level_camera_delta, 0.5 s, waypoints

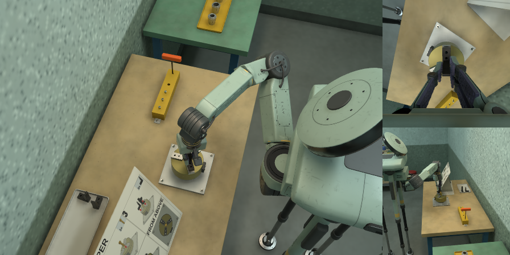R 13 1203 651, -3 99 10, -96 0 -26, 15. Base. Camera 1351, 1 84 54, 100 -1 0

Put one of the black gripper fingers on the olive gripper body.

R499510501500500500492 B500500500
